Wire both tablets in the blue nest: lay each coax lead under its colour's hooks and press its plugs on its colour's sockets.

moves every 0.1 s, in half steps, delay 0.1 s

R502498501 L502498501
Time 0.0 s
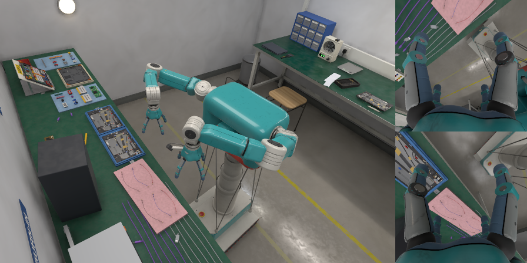C542 R456746525500600500568500427126t500427623i572500623m500572623r428500623e448703596 L506713427499600500432499574126t500573623i573500623m500427623r427500623e576672411

Ri502500499r498500499
Ri509500496r491500496
Ri512500494r488500494 L502496501
Ri520500487r480500487
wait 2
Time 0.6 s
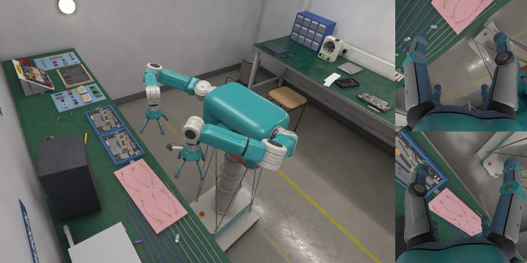C542 R456746525500600500568500427126t500427623i588500615m500572623r412500615e448704596 L506713427499600500432499574126t500573623i573500623m500427623r427500623e576672411

Ri506500496r494500496
hold
Rt500501500m500499500
Rt500505500m500495500 L516498499
Rt500505500 L538498498
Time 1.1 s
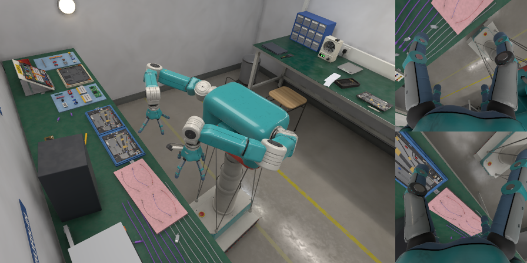C542 R456746525500600500568500427126t500428623i595500609m500572623r405500609e448704596 L506713427499600500432499574126t500573623i573500623m500427623r427500623e576672411

Rt500505500m500496500 L569496493
Rt500504500m500496500 L599496489
R502496501t500503500m500496500 L618496486
Rt500503500m500496500 L625498486
Rt500503500m500496500 L627498487
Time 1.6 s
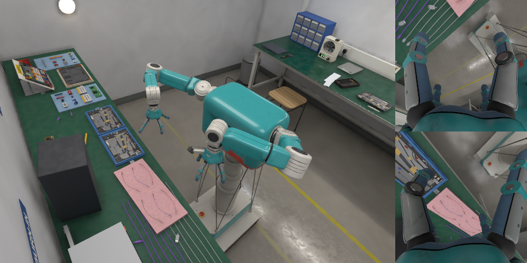C542 R456746524500600500568500427115t500436623i595500610m500564624r405500610e448704596 L530713424499600500432499574126t500573623i573500623m500427623r427500623e595671402

Rm500496500 L627496487e624504488
Rt500503500 L627496487e626508499
Rt500503500m500496500 L627496487e627516507
Rt500503500 L624496485e626524516
Rt500503500m500496500 L621496485e621528527
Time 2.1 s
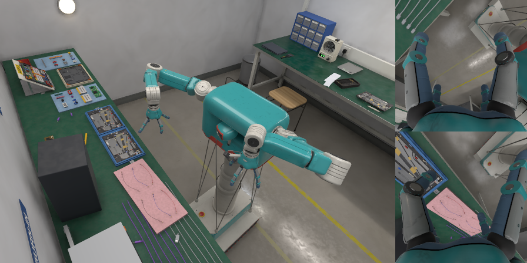C542 R456746525500600500568500427103t500441624i595500610m500558624r405500610e448704596 L567713420498600500432499574126t500573623i573500623m500427623r427500623e636675401

Rt500503500m500496500 L601498489e600528529
Rt500503500m500496500 L573498493e572522527
Rt500503500m500496500 L541498497
Rt500503500m500496500 L516496499
Rt500503500m500496500
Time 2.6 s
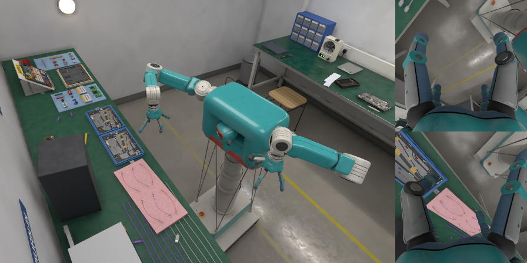C542 R456746525500600500568500427093t500446623i595500610m500552624r405500610e448704595 L584713418499600500432499574126t500573623i573500623m500427623r427500623e653680406

Rt500503500m500496500
Rt500503500m500496500
Rt500503500m500496500
Rt500503500m500496500
R502496501t500503500m500495500 L500496500
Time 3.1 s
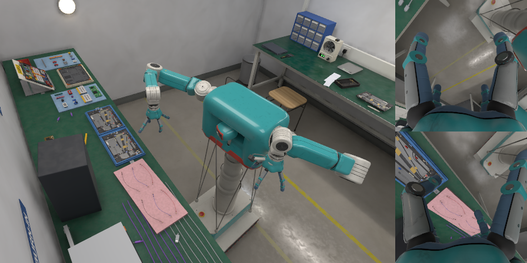C542 R456746525500600500568500427084t500450623i595500610m500547623r405500610e448704596 L584713418499600500432500574126t500573623i573500623m500427623r427500623e653680406

Rt500503500m500495499
Rt500503500m500495498 L502496501
Rt500503500m500495496
Rt500504500m500495495
Rt500505499m500496495
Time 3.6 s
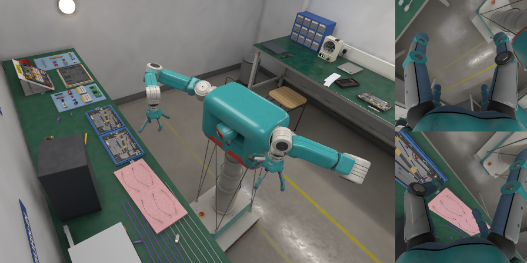C542 R457745525500600500568500427072t500454623i595500610m500539621r405500610e448703596 L584712418499600500432500573126t500573623i573500623m500427623r427500623e653680406

R500498500499500502500t500505497m500496495
R500498497496504502500t500505496m500496495
R495500489493508503500t500505495m500495495
R491504481489512505500t500505495m500495496
R486506475485516507500t500505495m500495498
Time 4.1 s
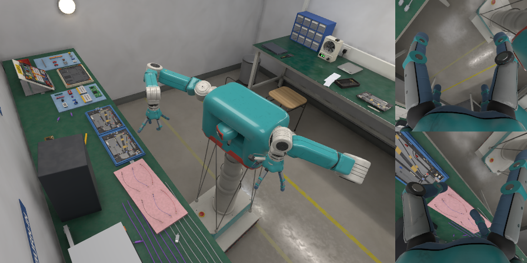C542 R455746522498600495564498423054t500464617i595500610m500531612r405500610e448704596 L584712418499600500432500573126t500573623i573500623m500427623r427500623e653680406

R482506467481520509500t500504496m500495499
R477506459477524508500t500503497m500495500e500498497
R475506453471528509500t500503497m500495500
R471502447466530510500t500503498m500495500
R469500444461530509500t500504499m500495500e500506500
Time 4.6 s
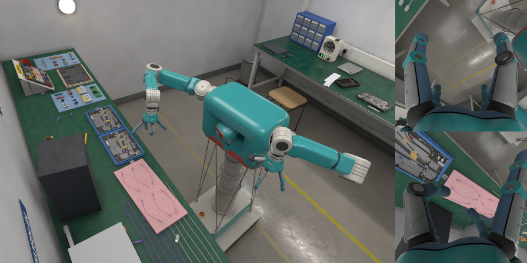C542 R449748511488597477548485413043t500469612i595500610m500525611r405500610e447705595 L584712418499600500432500573126t500573623i573500623m500427623r427500623e653679406

R467494440458532507500m500495500e500504497
R469488434452530505500t500503500m500495500e499510502
R473484431447526502500t500505500m500495500e500510497
R477478432444522499500t500506500m500495500e500508500
R486470434442518495500t500506500m500495500e499512502
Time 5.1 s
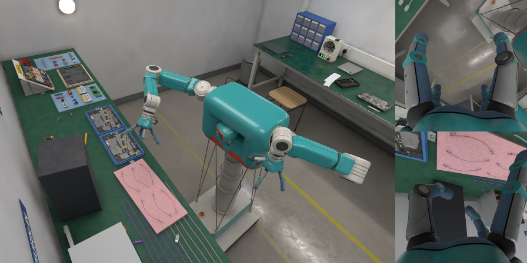C542 R441746493474578444525449418030t500475612i595500610m500518611r405500610e447707595 L584712418499600500432500573126t500573623i573500623m500427623r427500623e653680406

R498466434440512491500t500505500m500495500e498514499
R510462438440504487500t500505499m500495499e497512500
R524462446443494484500t500505499m500494499e498510499
R539462452445484478500t500505500m500496500e502512501
R554464462449476471500t500505500m500497500e500512500
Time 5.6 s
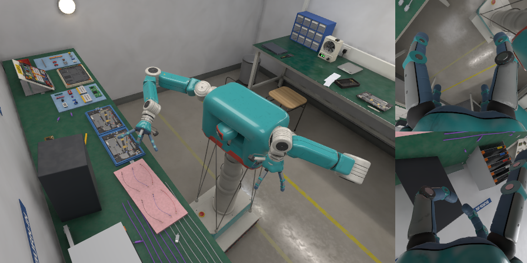C542 R443736475478542412512411455014t500483611i595500610m500510611r405500610e447710594 L584712418499600500432500573126t500573623i573500623m500427623r427500623e653680406

R561470477458472463500t500505500e500512503
R559474490467470457500t500505500e501514508
R556474501475468453500t500501500e501512508
R560470509482460456500t500505496i500500499m500492494r500500499e502506504 Le500498500
R570464518485450472500t500501500i501500499m500499500r499500499e501502506
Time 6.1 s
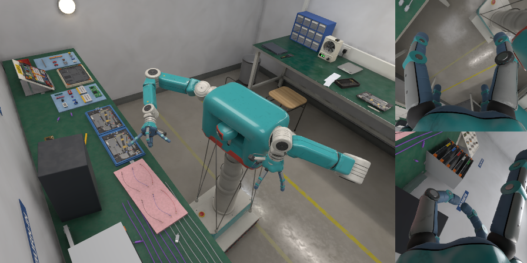C542 R459728471514512402483402486006t500489611i595500610m500508611r405500610e447713595 L584712418499600500432500573126t500573623i573500623m500427623r427500623e653679406

R586462527485440504500t500505497i500500499m500494496r500500499e500500500
R603466539478434538500t500508495i499500501m500489492r501500501e498498496
R609482551474428565500t500500501i503500497m500504502r497500497e496494488
R602504560473428576500i503500497r497500497e496492485 Le500500500
R583524566474428582500t500498502m500505503e496492485
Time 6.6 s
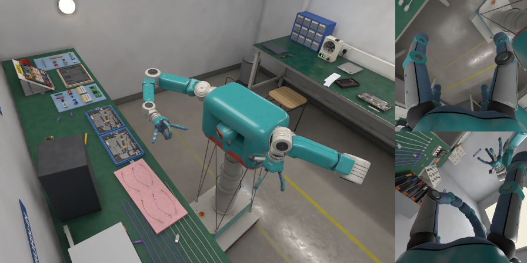C542 R488722483569513429523403504000t500493610i593500612m500506609r407500612e446712594 L584712418499600500432500573126t500573623i573500623m500427623r427500623e653680406

R557542568476432581500i503500497r497500497e496492485
R533552568482434580500e496494485 Le500506497
R506554563487440577500i503500497r497500497e495492487
R485556558491446575500e496492488 Le503494502
R468552551495450570500e495492489
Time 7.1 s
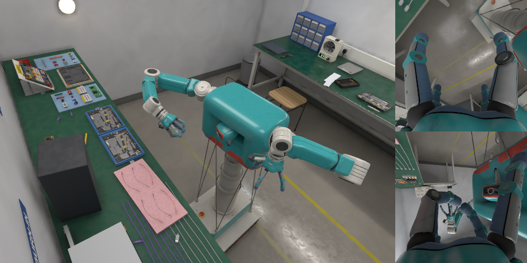C542 R495735500575556465566438543003t500492611i592500613m500508611r408500613e446710591 L584712418499600500432500573126t500573623i573500623m500427623r427500623e653680406

R455544546500456566500e495494487
R446534538503462561500e496494488
R439524530505466558500e496490488
R439514528506472553500e498490489
R441506524506478546500e499496492
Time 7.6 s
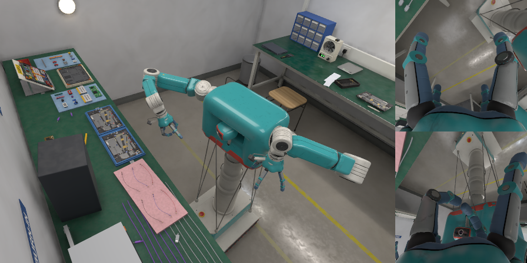C542 R480747511540591489569478569003t500492611i591500613m500508611r409500613e445708588 L584712418499600500432500573126t500573623i573500623m500427623r427500623e653679406

R444500519507482542500e497500493
R451496517506486536500e500496490
R461494514506490529500e499498494
R467490511505492523500
R475490507504494518500
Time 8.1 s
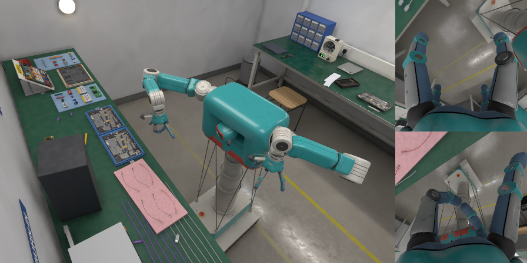C542 R466747516508600498563496578003t500492611i591500613m500508611r409500613e445707586 L584712418499600500432500573126t500573623i573500623m500427623r427500623e653680406

R484494506504496512500
R492496504
R499496502500500503500
hold
hold
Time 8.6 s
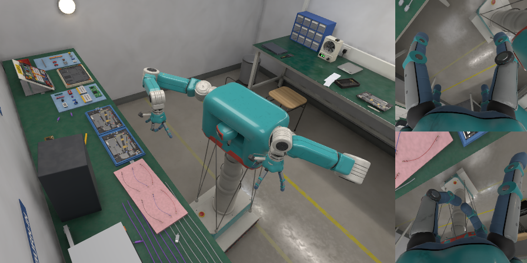C542 R463746517500600500561500579003t500492611i591500613m500508611r409500613e445706586 L584712418499600500432500573126t500573623i573500623m500427623r427500623e653680406

hold
B503500506
B511500521
B519501540
R499500494 L500500497 B525502555
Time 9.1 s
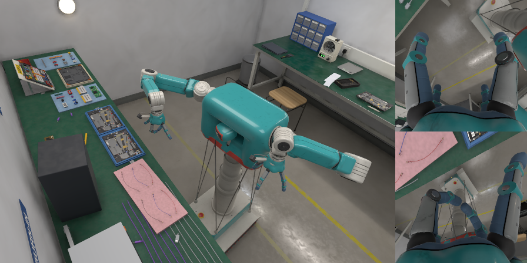C542 R461746511500600500558500581003t500492611i591500613m500508611r409500613e442706582 L586712416499600499430500571126t500573623i573500623m500427623r427500623e654680406

B529502561
B529504557
B525505545
B517506525
B509508502
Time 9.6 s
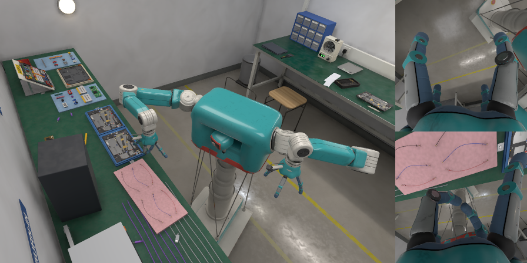C542 R456746475500600500538500592003t500492611i591500613m500508611r409500613e422706539 L599712411499600500415500553126t500573623i573500623m500427623r427500623e668680418

R501496508 L501496506
hold
hold
hold
hold
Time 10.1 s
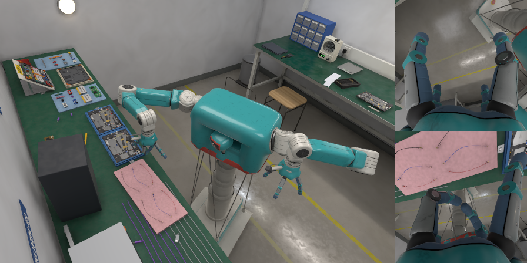C542 R455746476500600500540500592003t500492611i591500613m500508611r409500613e421706538 L598712410499600500416500554126t500573623i573500623m500427623r427500623e667680416

hold
R509504484 B500500500
R517512463
R526520435
R533530413
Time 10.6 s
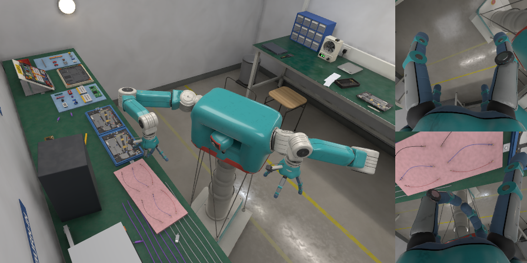C542 R458748471500600500539500592003t500492611i591500613m500508611r409500613e421707534 L598712411499600499416500554126t500573623i573500623m500427623r427500623e667680417

R539536397
R544536394
R545536392
R542538393
R542540393497498500500
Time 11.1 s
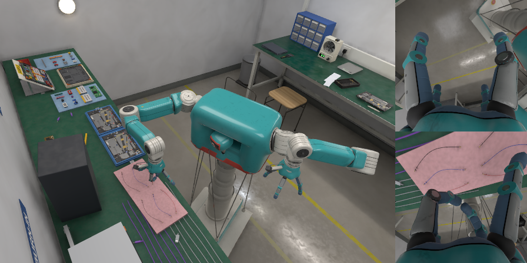C542 R470759439500600501540499592003t500492611i591500613m500508611r409500613e432716500 L598712410499600500416500554126t500573623i573500623m500427623r427500623e667680416

R543542395
R540550403
R534560414
R527568428
R522570442
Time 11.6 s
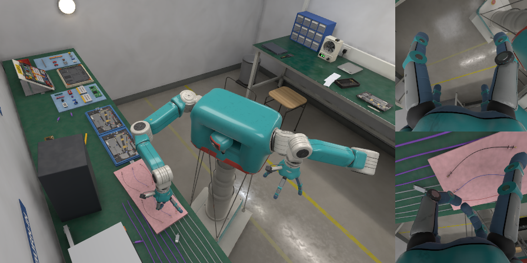C542 R480775414500600500539500592003t500492611i591500613m500508611r409500613e450723480 L598712410499600500416500554126t500573623i573500623m500427623r427500623e667680416

R516558460
R511540474
R504518488
hold
hold
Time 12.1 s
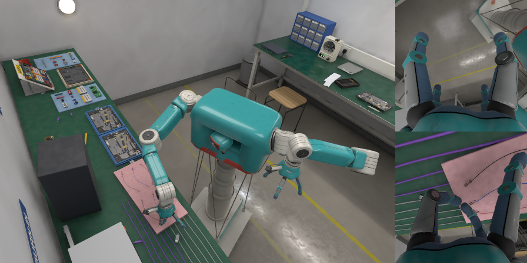C542 R482785407500600500539500592003t500492611i591500613m500508611r409500613e458727476 L598712410499600500416500554126t500573623i573500623m500427623r427500623e667680416

R502496501500500500500
R502498501
hold
R496500502t500496500m500504500
R483512507
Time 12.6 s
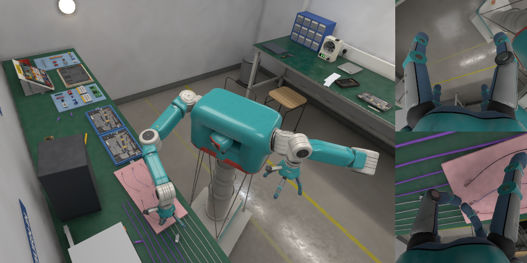C542 R482785407500600500539500592004t500491611i591500613m500508611r409500613e458727476 L598712410499600500416500554126t500573623i573500623m500427623r427500623e667680416

R468526514500502500500m500504500
R460534518
R463532518
R479518512
R495504504
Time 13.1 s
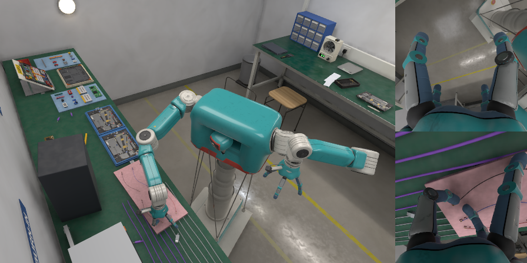C542 R474793411500600500539500592012t500488611i591500613m500513611r409500613e453731480 L598712410499600500416500554126t500573623i573500623m500427623r427500623e667680416

hold
hold
hold
R502502501
R502506501
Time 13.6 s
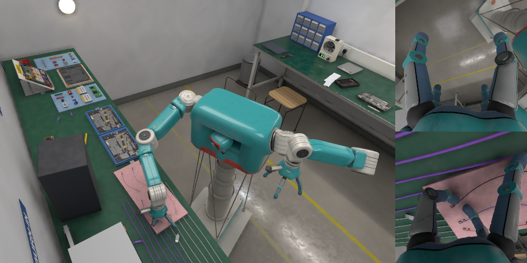C542 R474793411500600500539500592012t500488611i591500613m500513611r409500613e453731480 L598712410499600500416500554126t500573623i573500623m500427623r427500623e667680416

R500508500
R499508502
R500510503
R502496501i504500496
Rt500499501m500500501
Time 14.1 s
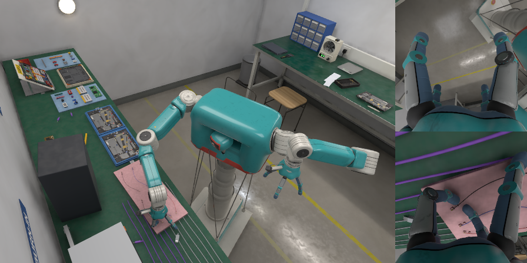C542 R474795411500600500539500592012t500488610i592500612m500513610r409500613e454732480 L598712411499600500416500554126t500573623i573500623m500427623r427500623e667680416

Ri505500495
Ri504500497
Ri505500496
hold
R499498502i502500498
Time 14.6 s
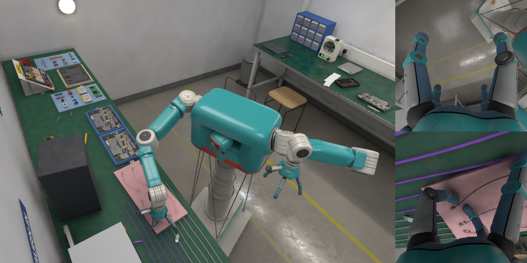C542 R474794411500600500539500592012t500487611i595500609m500513611r409500613e453732480 L598712410499600500416500554126t500573623i573500623m500427623r427500623e667680416

R499502502
hold
R500502503
hold
Rt500501500
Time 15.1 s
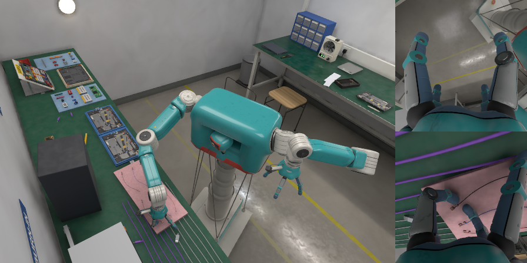C542 R474795411500600500539500592012t500487611i595500610m500513611r409500613e453732480 L598712410499600500416500554126t500573623i573500623m500427623r427500623e667680416

hold
R499500502
R497496500500502500500
R497494500t500505500m500496500r495500496
hold
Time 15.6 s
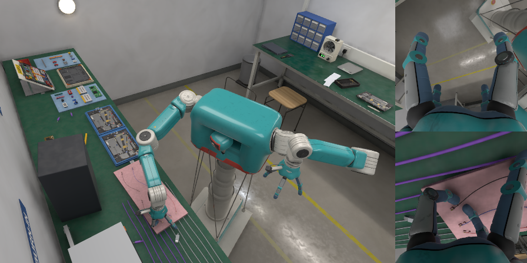C542 R473795411500600500540500592011t500488611i595500610m500512611r409500613e453732480 L598712410499600500416500554126t500573623i573500623m500427623r427500623e667680416

Rt500505500i501500499m500495500
Rt500505500m500495500
Rt500505500m500495500
Rt500505500m500495500
Rt500505500m500494501
